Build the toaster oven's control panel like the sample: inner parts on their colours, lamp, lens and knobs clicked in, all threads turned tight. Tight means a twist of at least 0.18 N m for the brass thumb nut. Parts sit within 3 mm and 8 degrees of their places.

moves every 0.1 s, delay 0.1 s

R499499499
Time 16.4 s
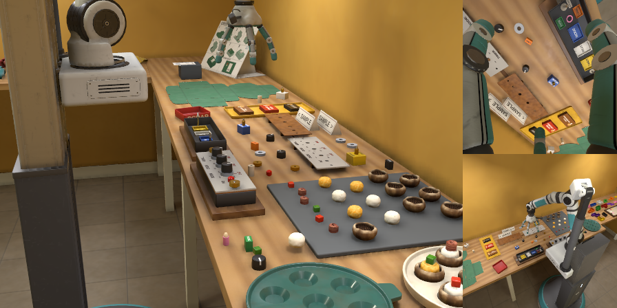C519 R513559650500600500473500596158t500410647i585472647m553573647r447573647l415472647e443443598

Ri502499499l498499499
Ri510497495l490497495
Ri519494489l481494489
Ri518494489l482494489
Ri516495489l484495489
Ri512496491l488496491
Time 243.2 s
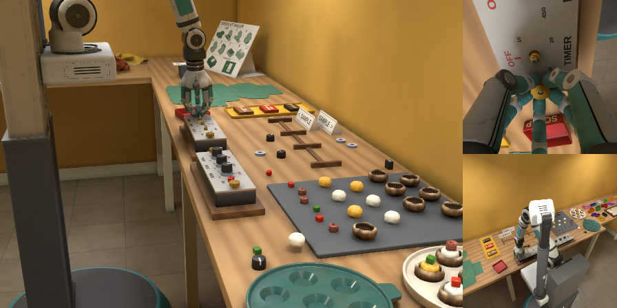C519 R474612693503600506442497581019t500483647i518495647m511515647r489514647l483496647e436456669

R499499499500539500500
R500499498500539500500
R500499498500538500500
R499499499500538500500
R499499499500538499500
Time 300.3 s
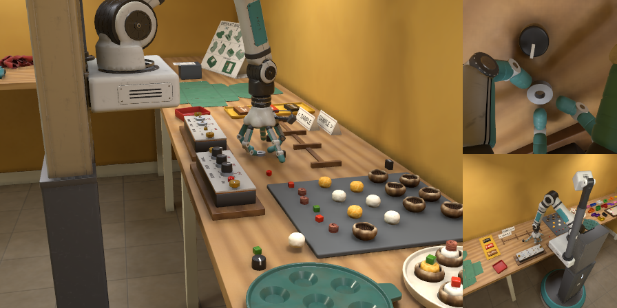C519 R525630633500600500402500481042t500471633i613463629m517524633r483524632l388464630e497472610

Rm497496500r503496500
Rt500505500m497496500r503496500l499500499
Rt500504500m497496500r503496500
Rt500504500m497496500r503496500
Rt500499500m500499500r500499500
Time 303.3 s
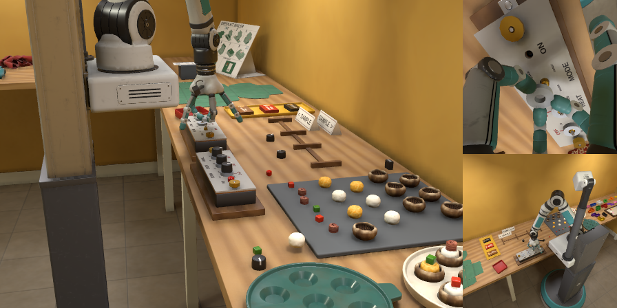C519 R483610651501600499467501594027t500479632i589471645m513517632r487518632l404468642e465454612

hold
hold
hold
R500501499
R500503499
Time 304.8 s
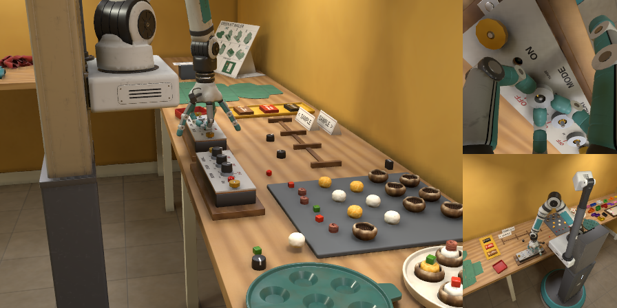C519 R483615652499600500471500596027t500479632i589471645m513517632r487518632l404468642e467458617

R500504499
R500504499
R500502499
R499500499
hold
hold
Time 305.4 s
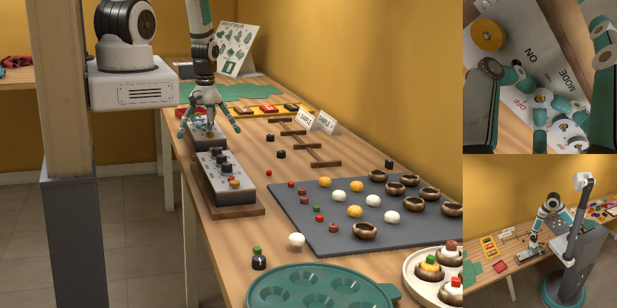C519 R483617652499600500471500596027t500479632i589471645m513517632r487518632l404468642e467459619

Rm498497498r502497498
R500499499t500501499m499499499r501499499
Rt500499500m500501500r500501500
hold
Rt500499500m500501500r499501500
R500498499t500499500m501501500
R500494499t500497500m502502500r498502500
R500488498m502502500r498502500
R499479498t500497500i507498496r499502500l495499497
R499474499i513496492m501502500l491497494
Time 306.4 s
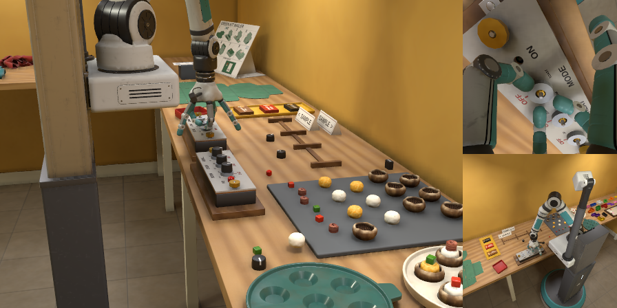C519 R483614652499600500471500596035t500475632i589471645m515520632r485521632l403468642e467458617

R499479499i518494488r500501501
R500488499t500499501i515495490
R500495499i510497493l496499497
Ri506498495l496499497
Ri503499497l496499497
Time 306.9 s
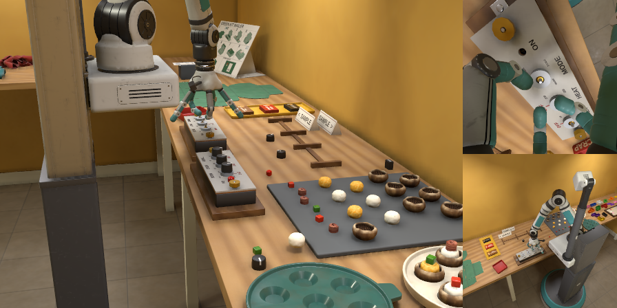C519 R483606652499600500471500596038t500473633i610464632m516522632r484522633l395466636e463453610

Rl496499496
Rm500500501l494498495
Rt500493506i498501501m504506507r495506506l498499498
Rt500474514i491503507m516522516r484522515l507502505
Rt500454515i482506511m526536515r473536515l517506511
Rt500449507i481506510m531542506r469542507l520506511
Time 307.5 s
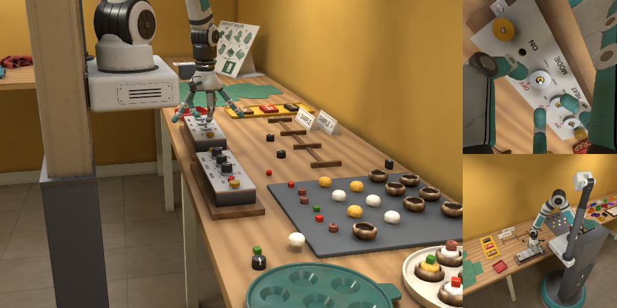C519 R483606652499600500471500596071t500456644i602467638m525535645r475535644l398467638e463453610

Rt500463499m523531499r477531499l513504506
Rr488517497
hold
hold
R500498498500499500500t500505501i497501501m499499500r501499500l501501500
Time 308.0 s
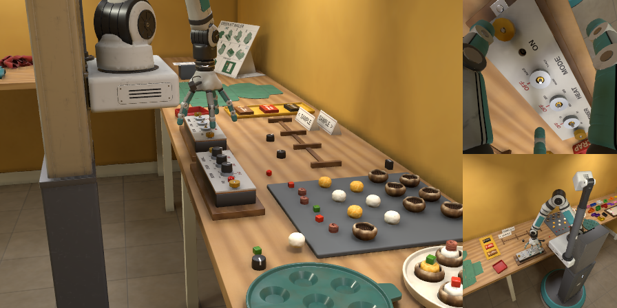C519 R483606652499600500471500596158t500410646i586472646m553572647r447573647l415472647e463453610

R501498497t500511501i494502501m497496500r503496500l505502500
R503499495500499500500t500512500i491503501m495494500r505493500l508503500
R504499493500499500500t500509499i490503499m494492499r506492499l509503499
R506499491500498500500t500506499i490503499m494492499r506492499l509503499
R508499489500497500500t500505500i491503500m494492500r506492500l509503500
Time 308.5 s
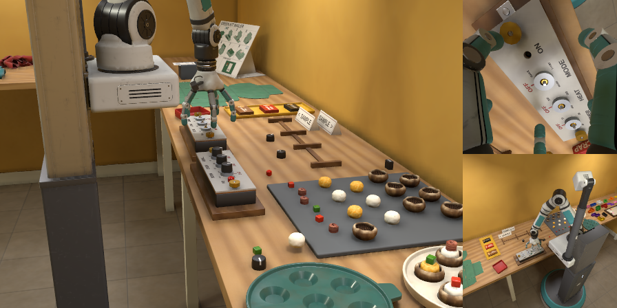C519 R484606650499600500469500595140t500424647i575476647m546564647r453564647l425476647e464452609

R509499486500497500500t500504500i491503500m494492500r506492500l510503500
R510499484500496499500t500504500i490503500m494491500r506491500l511503500
R512500482501496499500t500505500i489504500m493491500r507491500l511503500
R514500481501496500500t500507500i489504500m493491500r507491500l510503500
R514499479500496500500t500508500i489504500m493491500r507491500l510504500
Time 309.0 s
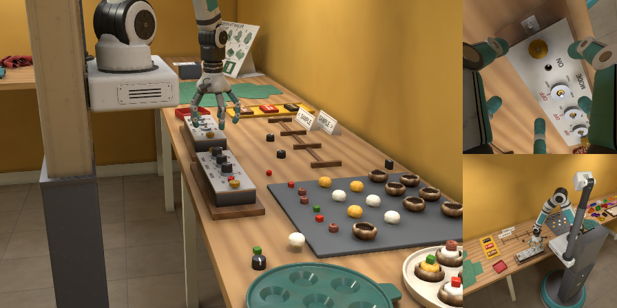C519 R490606642499600500463499593114t500432647i560481647m537551647r463551647l440480647e467451606

R514499479500495500500t500508500i489503500m493490500r507490500l511504500
R514499480500495499500t500508500i489503500m493490500r507490500l511504500
R514499480499496499500t500508500i489503500m493490500r507490500l511503500
R513499479499496500500t500509500i489504500m493491500r507490500l511503500
R514499479500496500500t500510500i488504500m493491500r507491500l511504500
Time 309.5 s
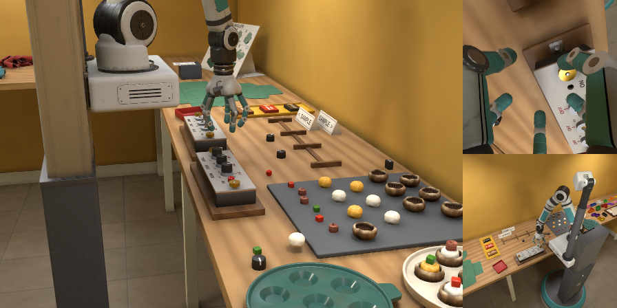C519 R498606631499600500455500589082t500445647i544486647m527537647r473537647l456486647e471450601

R514499480500496499500t500510500i488504500m493491500r507491500l512504500
R514499480500495499500t500511500i489504500m493490500r507491500l512504500
R514500479500495500500t500511500i489504500m493490500r507490500l512504500
R514500479500496500500t500511500i489504500m493490500r507490500l511504500
R514499479500496500500t500511500i494502500m497495500r503495500l506502500
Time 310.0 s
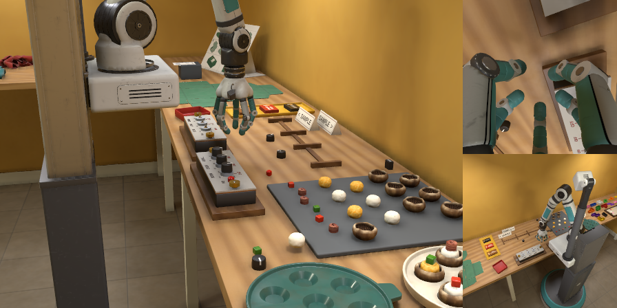C519 R506606621499600500448499585048t500461647i527491647m516523647r483523647l473491647e475450595

R513499480500496499500t500511500i494502500m497495500r503495500l506502500
R513499480500496499500t500511500
R514499479500495500500t500502500i497501499m498497499r502497499l504501499
R515499479500495500500t500505498i491503496m494493496r506492496l509503496
R514499479499496500500t500503500i500500499m500500499r501500500l500500499
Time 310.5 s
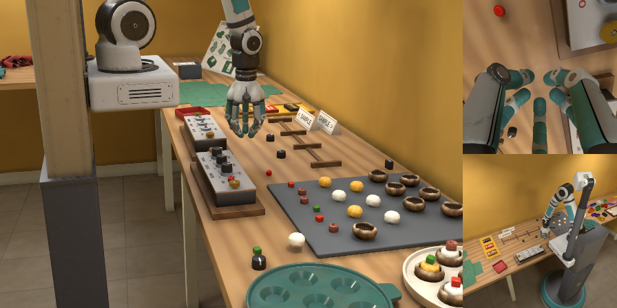C519 R514606610499600501441499580029t500474647i520494647m512517647r488517647l481494647e479450590

R513499480499496499500t500503499i498500499m499498499r502498499l502500499
R514499480500496499500t500506497i493502496m496494496r504494496l507502496
R514499480500495499500t500501500i503499501m502502501r498502501l497499501
R514500480500495500500
R513500481500496500500i506498503
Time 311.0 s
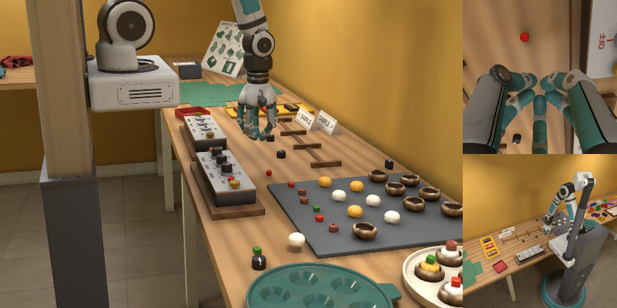C519 R522606600500600500434500575019t500480645i516495644m510513644r491513645l484495645e483450584

R511500482500496500500t500500501
R509501484500496499500
R508503487500497499500
R507505489499498500500
R505507491499498500500
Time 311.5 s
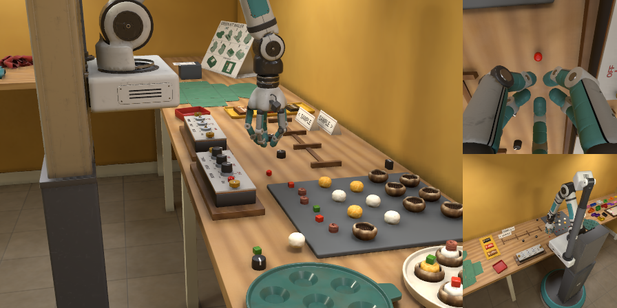C519 R528607592500600501429500571025t500479647i520494646m513517646r488516647l480493646e487452580

R503510494
R502511496
R500512497
R499512498
R499511499
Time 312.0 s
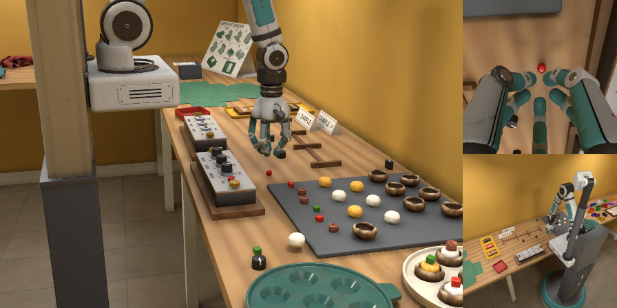C519 R530613590500600500428500570025t500479647i520494646m513517646r488516647l480493646e493455580

R499509499
R499508499
R500506499
R500503499
R500501499
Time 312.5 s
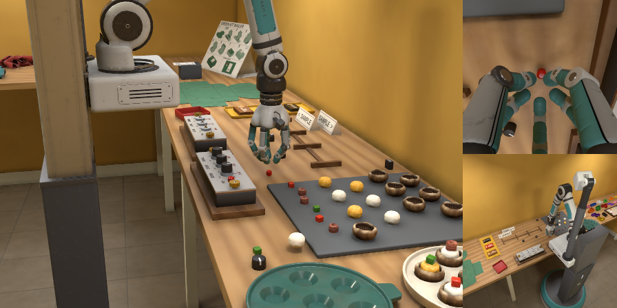C519 R530618590500600500428500570025t500479647i520494646m513517646r488516647l480493646e497459581

R499500499
hold
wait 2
R499503499
R498508498501500500500
R498514497
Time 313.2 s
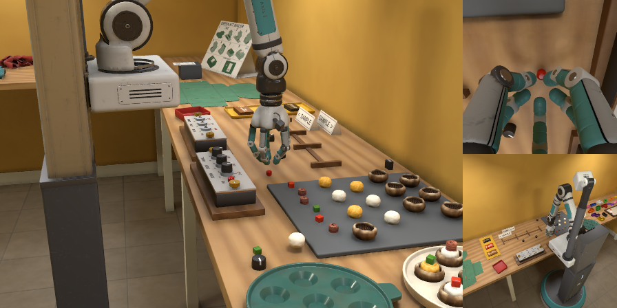C519 R529619590500600500428500570025t500479647i520494646m513517646r488516647l480493646e498460581

R498517497t500502500i499500500m499500500r501499500l501500500
R499514498t500501500
R499510499t500504498i494502497m497496498r504495497l506502497
R499505499t500501500i499500500m500500501r501499500l501500500
R499502499t500504501i497501501m498498501r502497501l503501501
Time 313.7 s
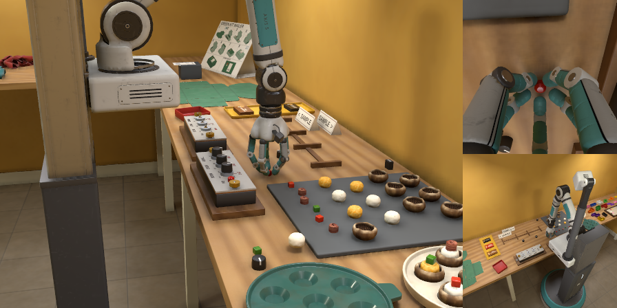C519 R529626589500600500428499570022t500481646i518494646m511516646r489515646l482494646e504465582

Rt500503501m499498501
Rt500505500i496501500m497496500r503496500l504501500
Rt500506500i495502500m497495500r503495500l505502500
Ri495502500m497496500r502497500l505502500
Rt500500499i500500499m500499499r500499499l505502500
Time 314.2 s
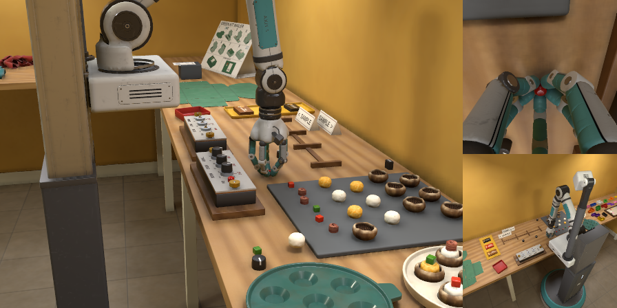C519 R529627589500600500428500570014t500486647i515495647m509513647r491512648l486495647e504466582

R500499499t500504497i496501497m497496497r504495497l503501498
R500495500t500508496i491503495m494492495r507491494l507502495
R499489500t500510495i487504493m492489493r508488492l510503493
R495479504t500508496i490503495m494491495r507491494l508503495
R490470509
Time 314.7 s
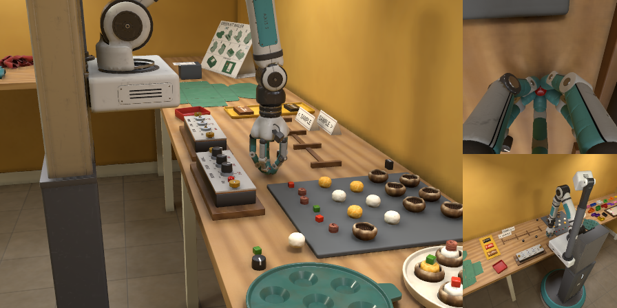C519 R529625589500600500428500570011t500487647i513496647m508512647r492511647l488496646e503464582

R482465520t500508496r507491494
R473465530i490504495m494491494r507490494l509503495
R467472538t500509495i489504494m493490493r508489493l510503494
R463480542t500510495i488504493m492489493r508488492l511503494
R462489544i487504493r509488492l512503493
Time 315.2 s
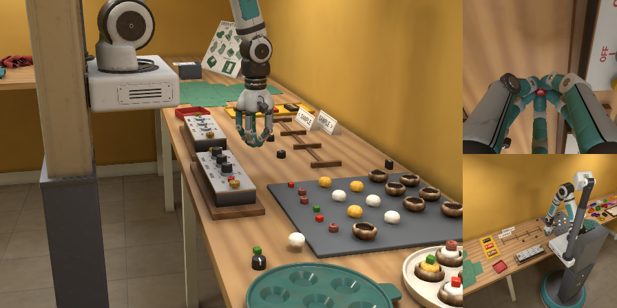C519 R518608602501600500428500570011t500487647i513496647m508512647r492511647l488496646e484451586

R461496544m492489493
R461499544
R462500544l511504493
R464500543
R466500539
